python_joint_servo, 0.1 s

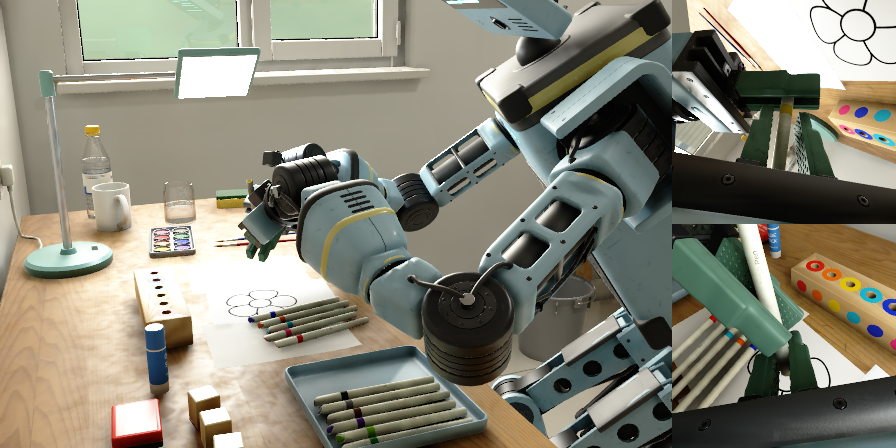R joints 81 5 -43 88 -119 62 -33, 592 112 90, 25 82 -51, 97 -21 14, 10. L joints 83 43 -44 111 72 -55 24, 589 113 128, 47 -70 -53, 57 70 -42, 22. Torso joints 291. Base. Camera 363 1164 461, 9 -95 -29, -100 -9 -1
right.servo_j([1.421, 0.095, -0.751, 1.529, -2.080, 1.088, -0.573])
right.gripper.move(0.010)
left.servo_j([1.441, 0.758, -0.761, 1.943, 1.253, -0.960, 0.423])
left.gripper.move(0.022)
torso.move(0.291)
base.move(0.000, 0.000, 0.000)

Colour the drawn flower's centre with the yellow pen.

right.servo_j([1.420, 0.094, -0.750, 1.529, -2.080, 1.088, -0.571])
right.gripper.move(0.000)
left.servo_j([1.442, 0.758, -0.761, 1.937, 1.265, -0.959, 0.407])
left.gripper.move(0.000)
